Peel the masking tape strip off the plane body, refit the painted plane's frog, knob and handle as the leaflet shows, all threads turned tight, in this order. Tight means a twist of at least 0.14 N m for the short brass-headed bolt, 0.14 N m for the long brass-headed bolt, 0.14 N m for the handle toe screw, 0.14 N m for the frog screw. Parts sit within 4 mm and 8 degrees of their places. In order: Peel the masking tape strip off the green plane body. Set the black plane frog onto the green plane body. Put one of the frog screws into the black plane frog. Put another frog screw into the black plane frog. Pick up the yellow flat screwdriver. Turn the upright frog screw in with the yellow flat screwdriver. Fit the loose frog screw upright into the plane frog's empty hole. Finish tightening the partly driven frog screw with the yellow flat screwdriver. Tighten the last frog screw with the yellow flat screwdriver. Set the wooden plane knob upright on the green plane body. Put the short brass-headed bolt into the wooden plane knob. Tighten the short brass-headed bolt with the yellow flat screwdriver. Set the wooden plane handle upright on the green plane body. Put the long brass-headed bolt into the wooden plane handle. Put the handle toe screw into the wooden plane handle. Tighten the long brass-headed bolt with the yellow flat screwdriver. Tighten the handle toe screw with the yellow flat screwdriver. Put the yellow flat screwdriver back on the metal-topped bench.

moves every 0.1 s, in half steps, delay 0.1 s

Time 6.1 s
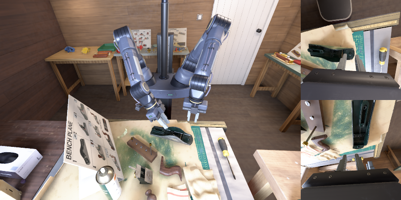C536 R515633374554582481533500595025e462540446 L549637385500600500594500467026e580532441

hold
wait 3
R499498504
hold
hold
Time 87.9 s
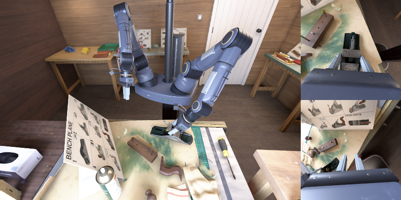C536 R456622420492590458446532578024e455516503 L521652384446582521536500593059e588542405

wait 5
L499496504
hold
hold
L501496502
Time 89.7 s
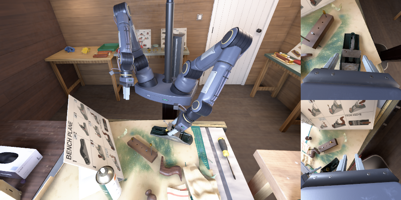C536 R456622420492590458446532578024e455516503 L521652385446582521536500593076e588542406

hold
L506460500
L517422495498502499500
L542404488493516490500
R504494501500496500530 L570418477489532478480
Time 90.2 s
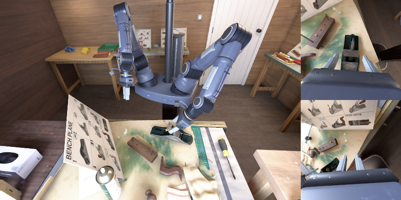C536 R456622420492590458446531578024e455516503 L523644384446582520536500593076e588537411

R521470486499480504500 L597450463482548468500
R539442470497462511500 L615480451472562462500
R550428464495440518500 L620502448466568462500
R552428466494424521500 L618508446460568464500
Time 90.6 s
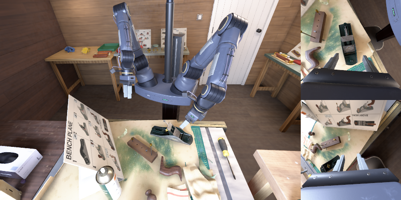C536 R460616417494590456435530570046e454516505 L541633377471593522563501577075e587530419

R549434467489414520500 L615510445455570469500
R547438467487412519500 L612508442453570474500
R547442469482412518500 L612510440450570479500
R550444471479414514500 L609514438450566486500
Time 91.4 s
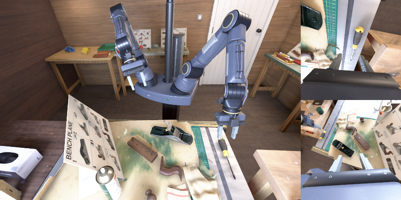C536 R482593403533581451409512460054e448518504 L585641355499595470600500498056e595529427

R579494456476414497500 L502542499
R580504453477422494500 L499516502
R576510454484446494500
R561510461491474497500
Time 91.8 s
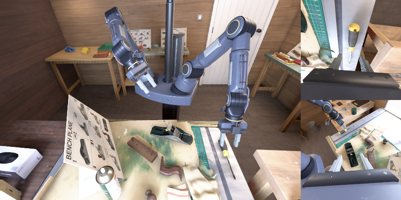C536 R498591393560573467449503414054e444522485 L587650353497594466600501493056e597533421

R537506478
R513502494
hold
R497500505500500500500
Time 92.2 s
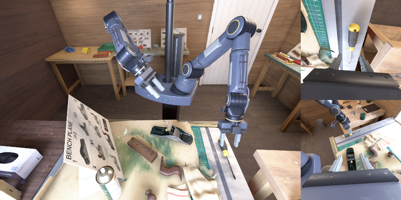C536 R507593388564571471459500409054e445526475 L588650353497594466600501493056e597533422

hold
R499498502 L501502502
L500524500
L502548499500502500500
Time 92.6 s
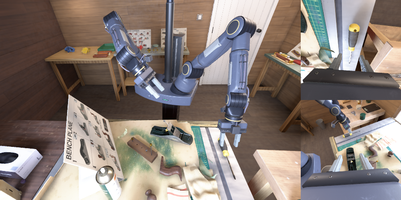C536 R507593388565571471459500409054e445526475 L587650353497594466600501493056e597533421

L499554498
L500546500
L499536502
L499530502
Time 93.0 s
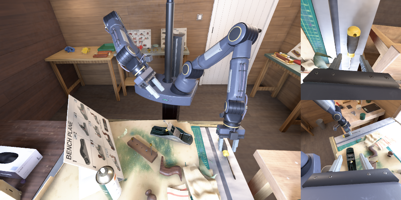C536 R507593388564571471459500409054e445526475 L588661353496594466600501492056e597539414

L501516502
L501504502
hold
hold
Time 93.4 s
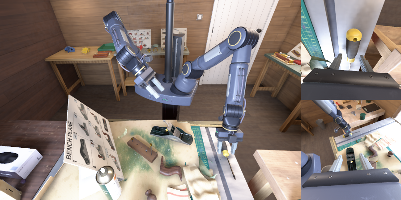C536 R507593388564571471459500409054e445526475 L588665353497594466600501492056e596541411

hold
hold
L497498503
hold
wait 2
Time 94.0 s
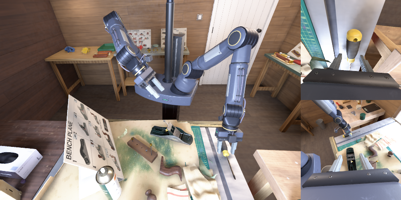C536 R507593388564571471459500409054e445526475 L588665353497594466600501492056e596541411

hold
L498500501
L498502501
L499504502
L501504502
hold
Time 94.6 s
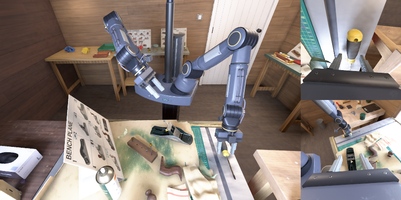C536 R507593388564571471459500409054e445526475 L587666353497594466600501492056e596541410

hold
hold
L499498504499500498460
L499498502499500498460
L499498502500500500460
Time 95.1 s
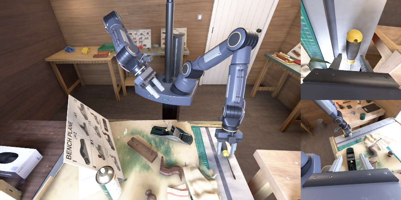C536 R507593388564571471459500409054e445526475 L588666353497594466600500492056e595542409

hold
hold
L499496502500500500460
L499498502500500500471
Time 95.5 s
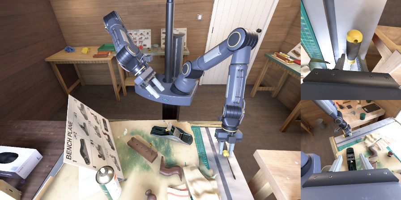C536 R507593388564571471459500409054e445526475 L588666353497594466600500492029e595542409

hold
L501498502
hold
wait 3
L499486502
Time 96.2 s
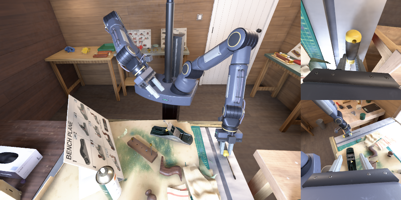C536 R507593388564571471459500409054e445526475 L588666353497594466600500492026e595542409

L499472502
L499458502
L499450502
L499434502
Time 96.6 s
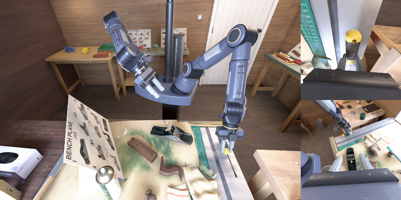C536 R507593388564571471459500409054e445526475 L588660353497594466600500492026e596539413

L497418503500498500500
L484402511508484500500
L468398520519468501500
L445408531528454502500
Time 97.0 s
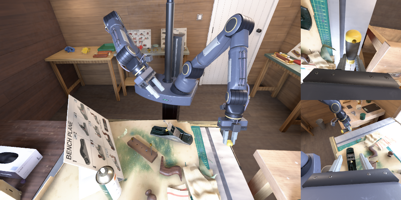C536 R507593388564571471459500409054e445526475 L586643354499595470600501499026e595531423

L425424541533444505500e474482516
L412440547536438508500e479494498
L405450551537436512500
L402458550534438517500
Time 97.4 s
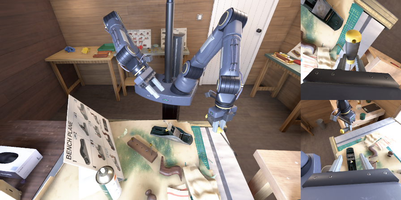C536 R507593388564571471459500409054e445526475 L570628362502600493592501539026e589526428

L400458549533438519500
L394460550530436524500
L388462550527436527500
L387470548523442527500
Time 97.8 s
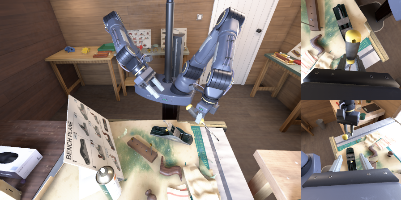C536 R507593388564571471459500409054e445526475 L549620371485598512566501575026e586526427

L392478544518452524500
L409488537509468516500
L429494529505482509500
L460496518
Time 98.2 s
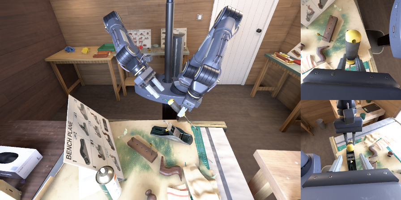C536 R507593388564571471459500409054e445526475 L529616378468593514542500591026e584524429

L484498509
hold
hold
hold
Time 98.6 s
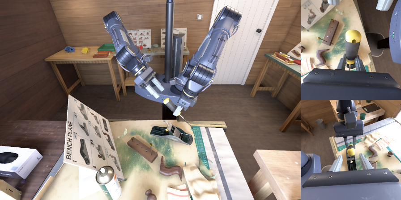C536 R507593388564571471459500409054e445526475 L525616380466593515540500592026e584524428

hold
hold
L501500502
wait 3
R513518496
R528534488500498500500
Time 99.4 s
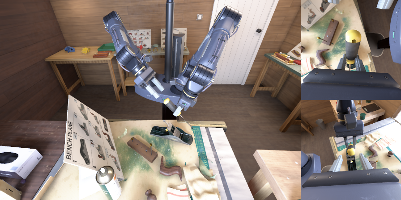C536 R507593388564571471459500409054e445526475 L525617380466593515540500592026e584524428

R535544485
R533540484500498500500
R530536487
R530532489e518512468
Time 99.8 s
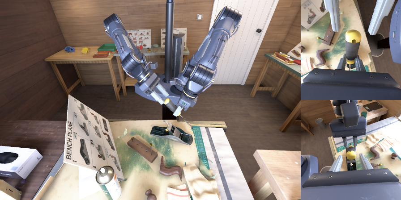C536 R513601385565571472460500408054e447529468 L525617380466593515540500592026e584524428

R528528490
R526528490
R521524494
R517518495
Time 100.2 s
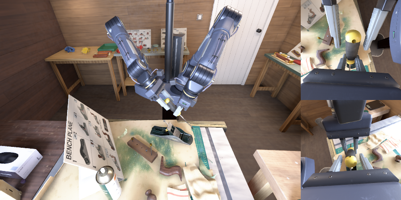C536 R519607382565571473461500408054e450531462 L525617380466593515540500592026e584524428

hold
hold
hold
hold
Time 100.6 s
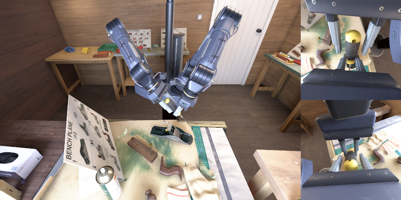C536 R521610381565571472461500408054e451532460 L525617380466593515540500592026e584524428

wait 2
R501500502500500500460
R501500502500500500460
R499498504500500500460
R499498504
R499498502500500500460
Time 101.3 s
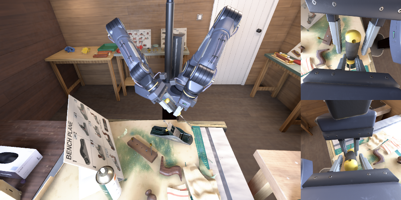C536 R521610381565571472461500408044e451532460 L525617380466593515540500592026e584524428

R499498502500500500463
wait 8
L501498502498500501530
hold
R499498504
L499498504500500500500
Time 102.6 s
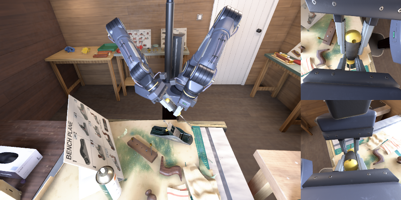C536 R521610381565571472461500408032e451532460 L525617380466593515540500592026e584524428

hold
hold
hold
hold
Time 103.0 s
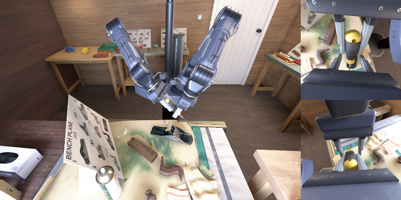C536 R521610381565571473461501408032e451532460 L525617380466593515540500592056e584524428

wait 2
L513468496500500500474
L532442488
L563460481
R497496505 L587500476501500502500
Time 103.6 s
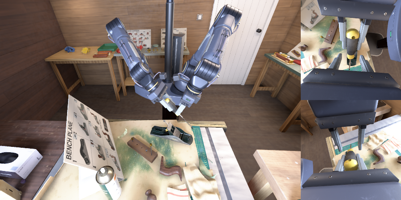C536 R521610381565571473461501408032e451532460 L530609378466593514540501592056e585523431

R486484508 L596536474505498511500
R475470514 L585556477511498522500
R467462516 L552576491513496531500e529538443
R468462518 L514592504517496537500
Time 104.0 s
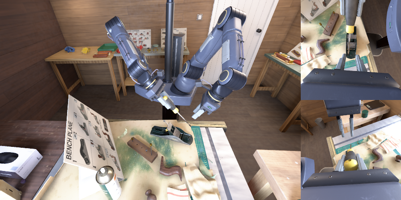C536 R518606383565571472460500408032e450531462 L548618373456588519539500592030e588525430

R472460517501504504500 L480600516518494540500
R481458512505514511500 L459598523516494541500
R500460508516530526500 L454588526515496537500
R520464503526548538500 L459578523511496530500
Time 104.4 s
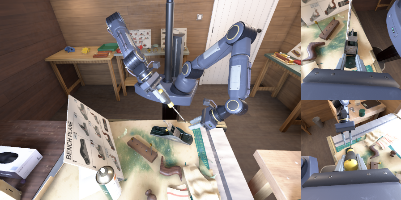C536 R513598385559575470454501411032e450526470 L543638376432569526536500593030e595538414

R534468500536560546500 L466570518509498522500
R534476502543566546500 L473558514504498513500
R533502507550566542500 L480538510
R532528509553566537500
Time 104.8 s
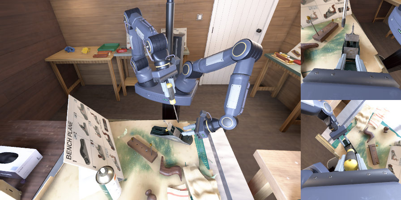C536 R519593385520595477421502438032e474522471 L537652379423557528534500594030e600552403

R530548510541550525500
R528554509525530513500
R516536506511514503500
R505514503
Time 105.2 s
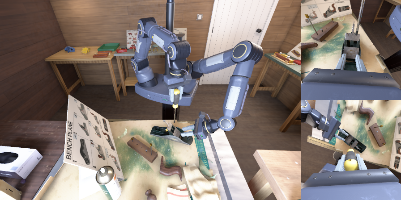C536 R525602387500600500406500465032e493532459 L536653379423557528534500594030e600553402

R501500502500500500500
hold
hold
hold
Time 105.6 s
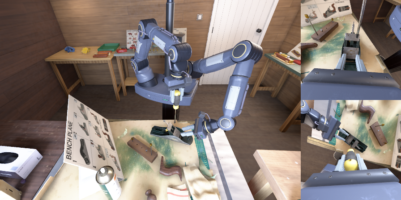C536 R526603387500600500406500466032e494533458 L536653379423557528534500594030e600553402

R499502502500460500500
R499504502500420500500
R497506505500400500500
R497504505500400500500e485504492
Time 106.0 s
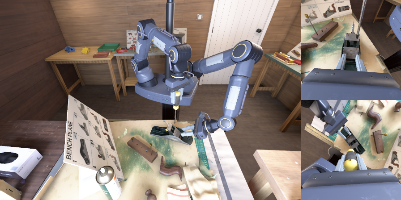C536 R526604386500600500424500435032e492534457 L536653379423557528534500594030e600553402

R499504504500400500500
R501504502500398500500
R499506502499400498500
R499506502499406498500
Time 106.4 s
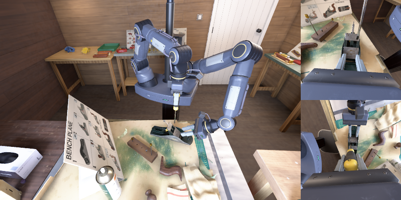C536 R526605387500600501486501401032e489535455 L536653379423557528534500594030e600553402

R499502502498438499500
hold
R499498504500496500500
R499498504
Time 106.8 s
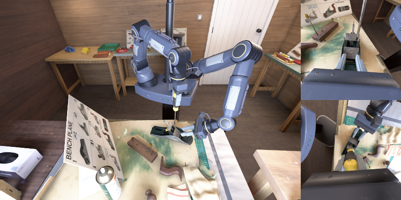C536 R526606386500600500522500402032e485535453 L536653379423557528534500594030e600553402

hold
R499498502500494500500
R499500502500460500500
R499504502500424500500
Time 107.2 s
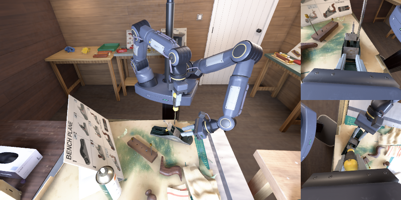C536 R526606387500600500526500404032e486535453 L536653379423557528534500594030e600553402

R499506502500404500500
R499506504500398500500
R499506504500398500500
R499506504499400498500
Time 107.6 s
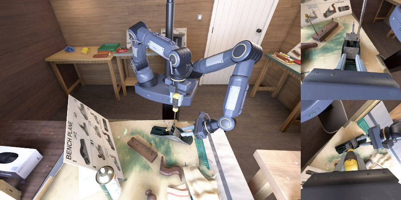C536 R526608387500600501581501441032e482537451 L536653379423557528534500594030e600553402

R499506502499398498500
R499504502499406498500
R501502504500438500500
hold
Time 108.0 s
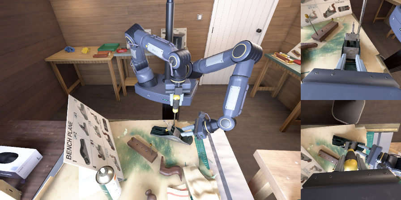C536 R526609387500600500600500505032e478539448 L536653379423557528534500594030e600553402

hold
R499496502
R497500503
R491514505498500501500
R487528506496500499500
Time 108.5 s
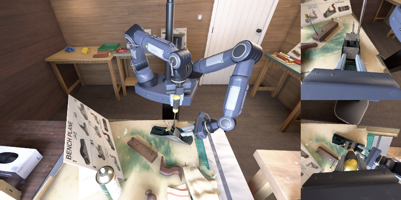C536 R526609387500600500600500510032e477540447 L536653379423557528534500594030e600553402

R491538505498500499500e496500499
R495540504
R499528504
hold
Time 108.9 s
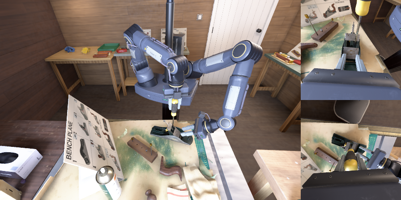C536 R524617387500600499600500510032e476540447 L536653379423557528534500594030e600553402

hold
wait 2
R499500502
R499504502
R499506502
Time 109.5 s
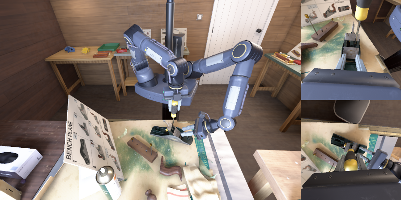C536 R524618387500600499600500510032e476540447 L536653379423557528534500594030e600553402

R499504504
R499504504
R501504502
R501504502
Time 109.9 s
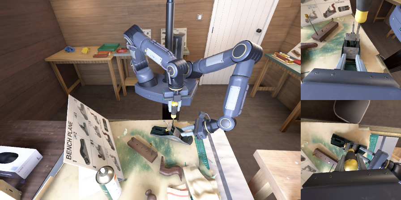C536 R524620387500600499600500510032e476540447 L536653379423557528534500594030e600553402

R499504502
R499498502
R499498502
hold
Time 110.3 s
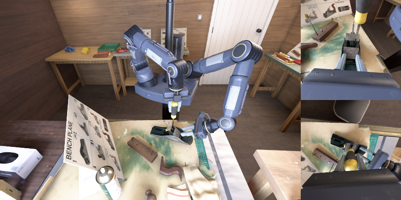C536 R524620387500600499600500510032e476540446 L536653379423557528534500594030e600553402

hold
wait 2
R499500504
R500500506500508500500
R499500504500546500500
